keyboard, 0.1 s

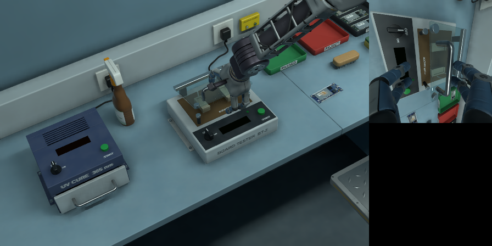R 34 1013 1039, -24 89 40, -42 -46 78, 86, tips 18 -48 147, 18 54 146, -18 50 146, -18 -49 146. Camera 2029, -6 73 68, 100 9 0

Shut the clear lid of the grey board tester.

> d1 f5 s2 x6
